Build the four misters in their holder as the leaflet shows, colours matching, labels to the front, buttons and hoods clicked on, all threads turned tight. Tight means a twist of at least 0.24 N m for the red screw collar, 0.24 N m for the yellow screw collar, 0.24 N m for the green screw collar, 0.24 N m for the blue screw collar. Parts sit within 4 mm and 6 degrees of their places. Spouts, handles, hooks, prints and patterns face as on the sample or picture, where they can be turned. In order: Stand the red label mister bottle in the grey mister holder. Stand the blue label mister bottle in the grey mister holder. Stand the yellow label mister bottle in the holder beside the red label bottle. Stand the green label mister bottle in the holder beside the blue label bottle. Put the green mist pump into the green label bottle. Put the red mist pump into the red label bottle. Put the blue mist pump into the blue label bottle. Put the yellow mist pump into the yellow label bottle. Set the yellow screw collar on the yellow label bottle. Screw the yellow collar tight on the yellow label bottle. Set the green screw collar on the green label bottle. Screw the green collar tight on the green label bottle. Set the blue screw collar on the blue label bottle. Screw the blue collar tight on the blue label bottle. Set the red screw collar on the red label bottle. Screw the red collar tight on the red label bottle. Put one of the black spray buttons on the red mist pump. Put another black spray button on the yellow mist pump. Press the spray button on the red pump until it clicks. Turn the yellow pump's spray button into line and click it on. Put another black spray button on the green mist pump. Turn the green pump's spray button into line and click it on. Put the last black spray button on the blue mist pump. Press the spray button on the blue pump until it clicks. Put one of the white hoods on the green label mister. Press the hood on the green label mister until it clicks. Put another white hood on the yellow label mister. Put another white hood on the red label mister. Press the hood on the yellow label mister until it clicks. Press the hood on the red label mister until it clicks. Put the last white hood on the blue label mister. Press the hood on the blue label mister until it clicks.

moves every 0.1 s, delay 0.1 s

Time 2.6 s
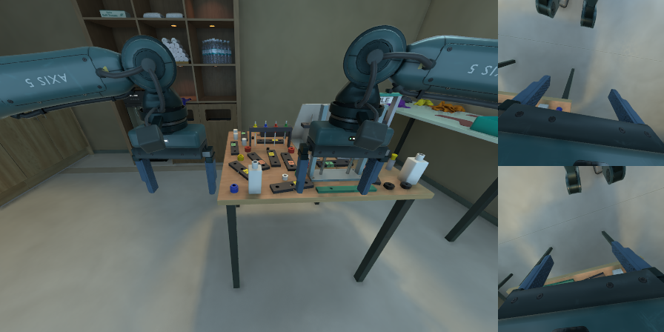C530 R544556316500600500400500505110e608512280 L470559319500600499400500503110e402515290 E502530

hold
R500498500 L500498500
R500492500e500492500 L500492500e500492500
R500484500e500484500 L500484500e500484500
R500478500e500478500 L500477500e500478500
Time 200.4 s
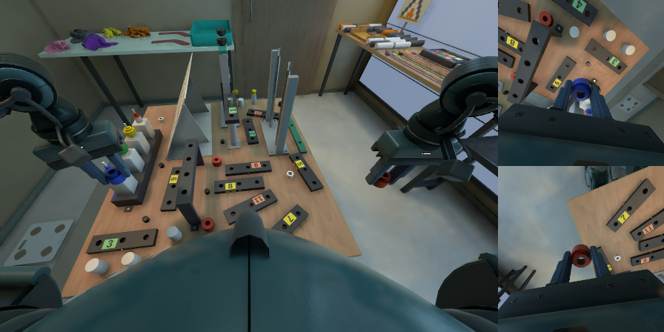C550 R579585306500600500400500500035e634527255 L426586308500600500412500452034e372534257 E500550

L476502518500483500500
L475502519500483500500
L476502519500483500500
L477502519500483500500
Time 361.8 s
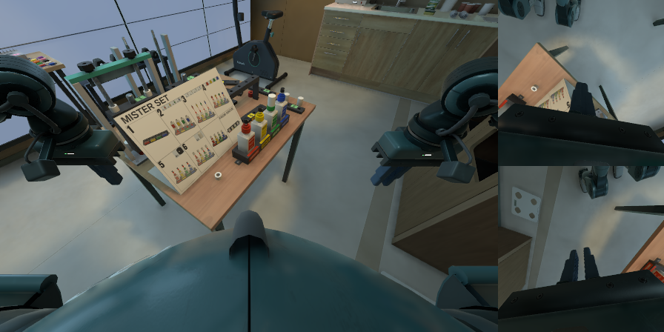C550 R578585305500600500400500501012e635534255 L428585305500600500400500500000e371536257 E500550

B486540460
B486539460
B487538461
B487538461
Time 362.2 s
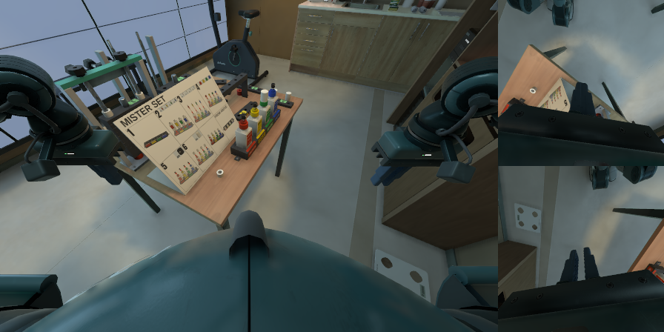C550 R578585305500600500400500501012e635534255 L428585305500600500400500500000e371536257 E500550

B487537462
B487536463
B487535464
B487534465
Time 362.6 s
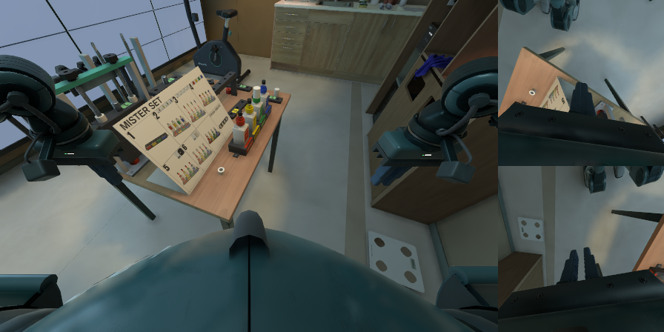C550 R578585305500600500400500501012e635534255 L428585305500600500400500500000e371536257 E500550

B488533466
B488532467
B489531468
B489530469
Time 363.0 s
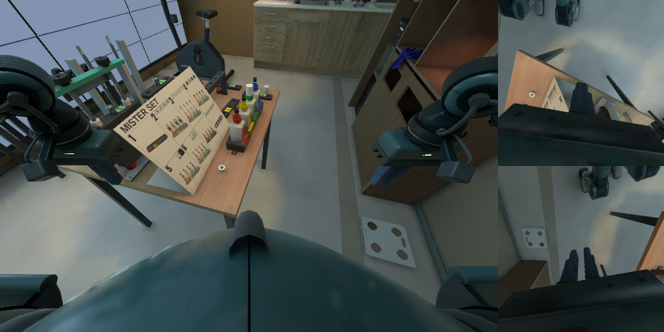C550 R578585305500600500400500501012e635534255 L428585305500600500400500500000e371536257 E500550

B490529471
B490528472
B490527473
B490525474
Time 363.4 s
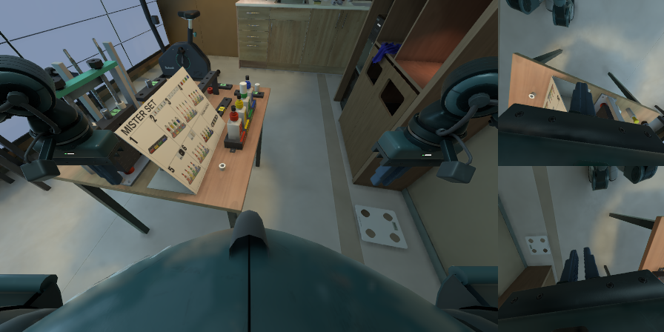C550 R578585305500600500400500501012e635534255 L428585305500600500400500500000e371536257 E500550

B491524475
B492523476
B492521478
B492519480
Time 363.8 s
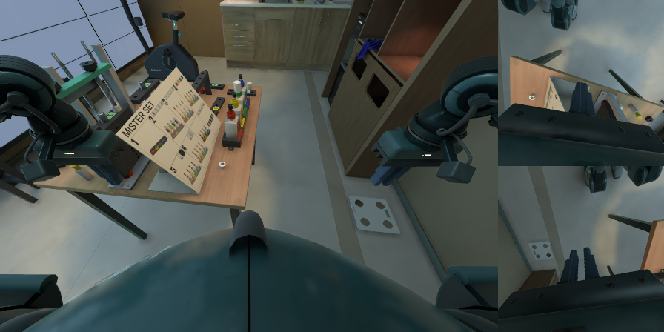C550 R578585305500600500400500501012e635534255 L428585305500600500400500500000e371536257 E500550

B493518482
B494517483
B494516484
B494514485
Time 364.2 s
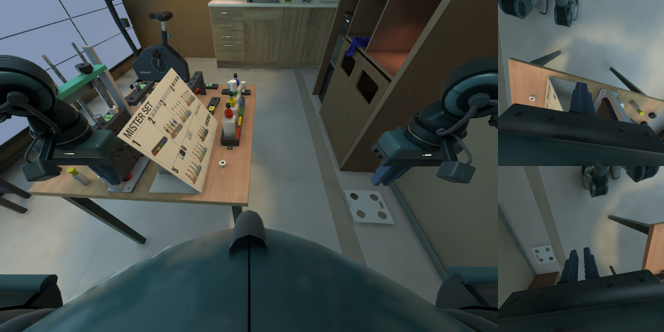C550 R578585305500600500400500501012e635534255 L428585305500600500400500500000e371536257 E500550

B495513487
B496511488
B497510490
B497508492
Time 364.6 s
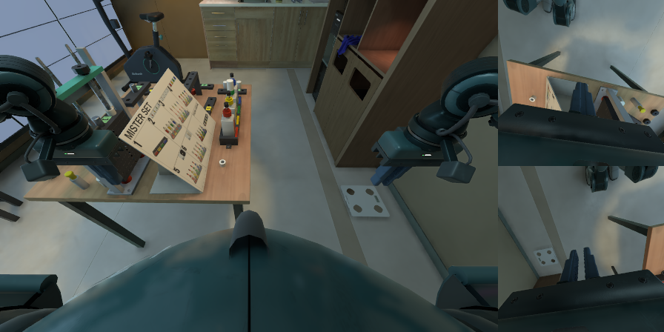C550 R578585305500600500400500501012e635534255 L428585305500600500400500500000e371536257 E500550

B497507493
B498505494
B499503496
B499502498
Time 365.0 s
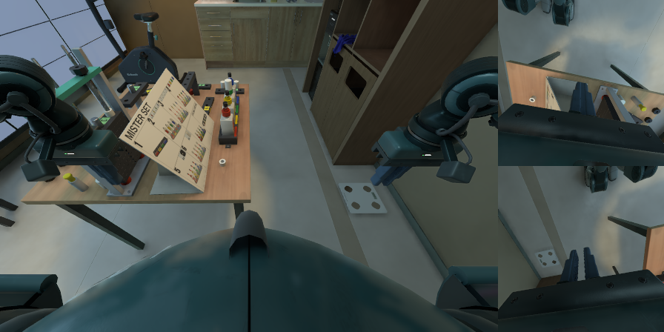C550 R578585305500600500400500501012e635534255 L428585305500600500400500500000e371536257 E500550

hold
hold
hold
hold
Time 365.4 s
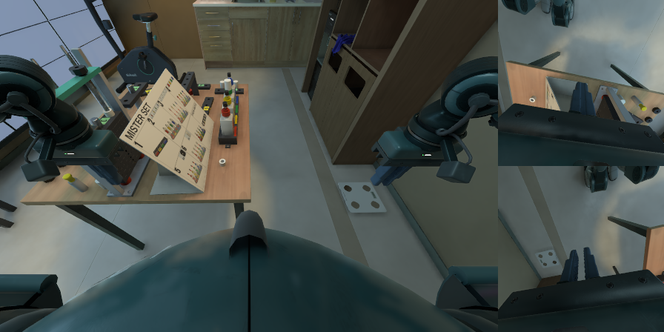C550 R578585305500600500400500501012e635534255 L428585305500600500400500500000e371536257 E500550

L500494500
L498486500500498500500
L495475499500494500500
L490467498500489500540
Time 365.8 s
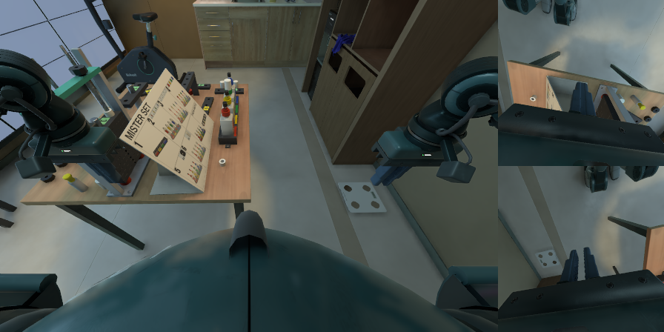C550 R578585305500600500400500501012e635534255 L428583305500600500400500499000e371536257 E500550

L479464498501477501540
L469467498502465502540
L462476497502458501534
L459486496501455501500
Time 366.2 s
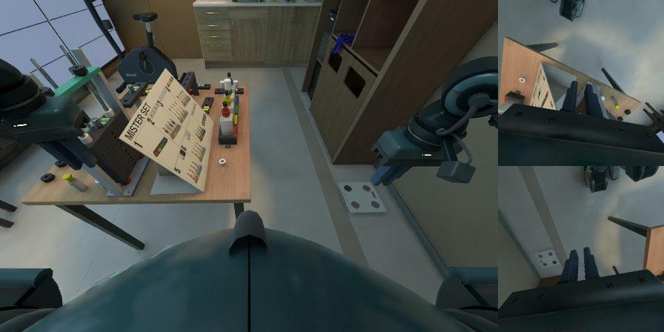C550 R578585305500600500400500501012e635534255 L419569305498600501406499467019e370534252 E500550

L457491496501453501500
L458493497501453502500
L459494499501452502500
L463495502500455502500
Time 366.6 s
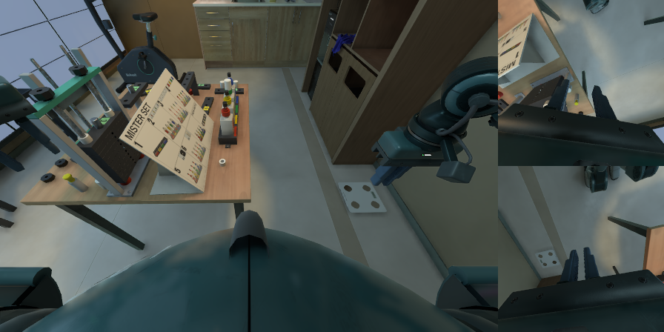C550 R578585305500600500400500501012e635534255 L402564304495600501446498416044e369537243 E500550

L473496504500466501500
L483497505501477501500
L488498505501483501500
L489498505500484501500e501498503
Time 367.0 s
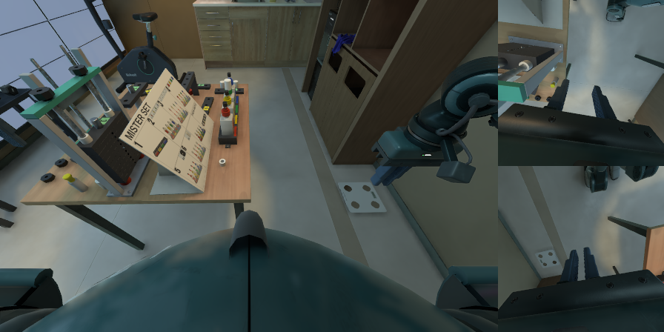C550 R578585305500600500400500501012e635534255 L390562305494600499495498400044e369537241 E500550

L489498505500484501500e501498503
L488497506500482501500
L482495512500471501500
L476493520499459501500e504482515
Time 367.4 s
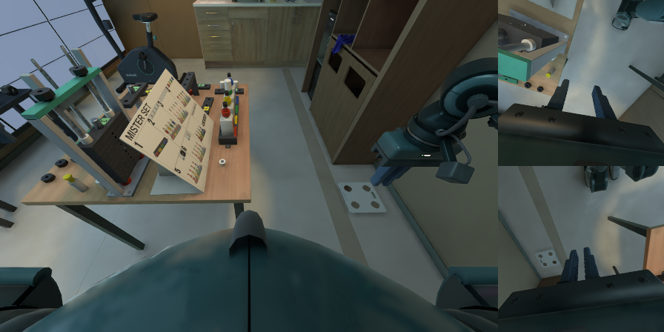C550 R578585305500600500400500501012e635534255 L385562307493600497520499402044e369537243 E500550

L476493527499454501500e506474521
L478494531498453502500
L479493533498454502500
L480495535498453501500
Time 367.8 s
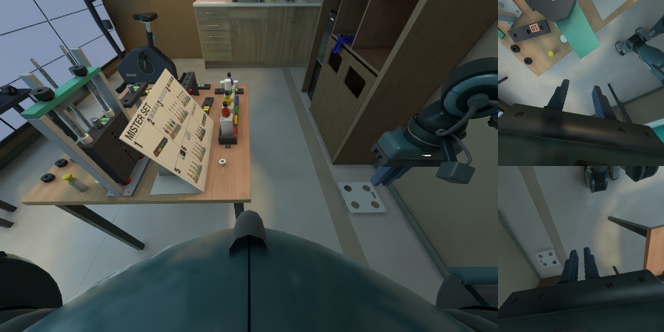C550 R578585305500600500400500501012e635534255 L375558317495599491574498432044e371527251 E500550

L482500533498453501500
L484507531498452501500
L487517527498452501500
L490528523498454500500e512503524
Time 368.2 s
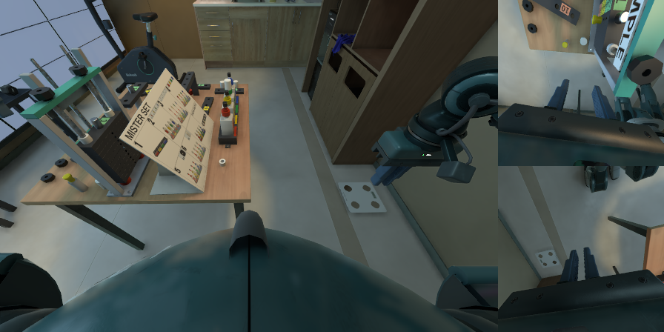C550 R578585305500600500400500501012e635534255 L367558331501599486600499495044e378520266 E500550

L493542516499457499500e504511514
L497551510499460499500e498517505
L499556505499464499500e495520499
L500556503499467499500e495519497
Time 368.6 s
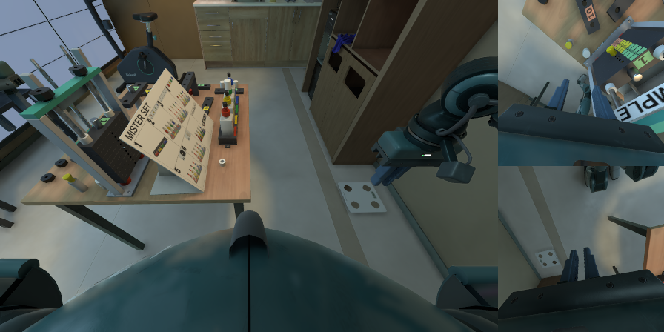C550 R578585305500600500400500501012e635534255 L364574338510599487583499555044e380524273 E500550

L501556502499469499500
L502556501500469498500
L502557502500469498500
L500556502500469498500
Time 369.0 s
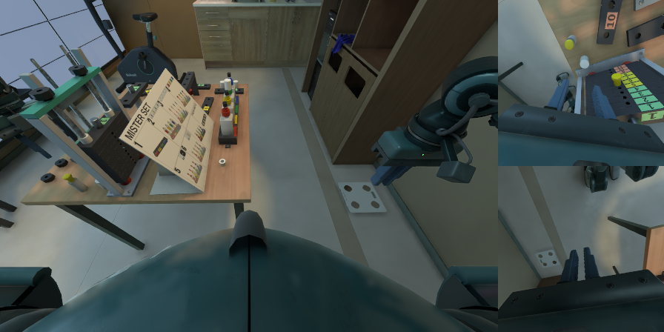C550 R578585305500600500400500501012e635534255 L365597338516598491549499587044e378532272 E500550

L500552502500471499500
L500545502499474499500
L500532501499481499500
L500520501500488500500
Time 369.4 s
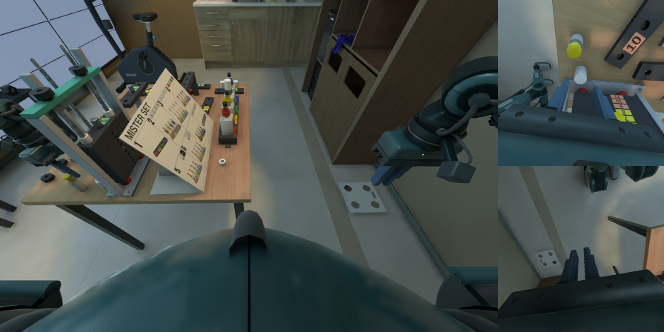C550 R578585305500600500400500501012e635534255 L365619339520598498509500600044e378541273 E500550

L500509501
L500502500500499500500
hold
hold
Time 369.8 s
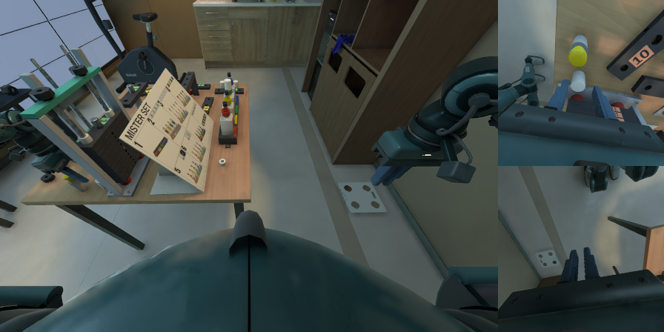C550 R578585305500600500400500501012e635534255 L365625339521598501498500600044e379543274 E500550

L504500498
L509500497
L511501495
L512503495
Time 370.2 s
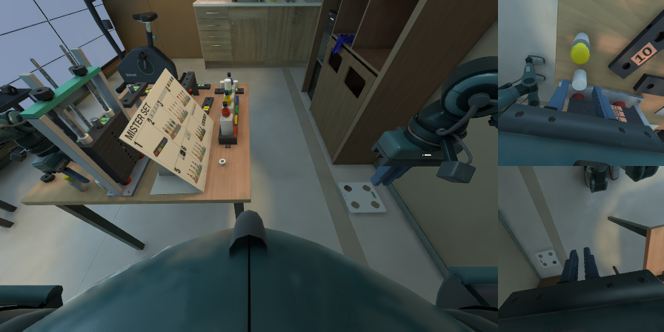C550 R578585305500600500400500501012e635534255 L366625338521598500498500600044e378542273 E500550

L508509498
L504513501
L501516503
L500516503
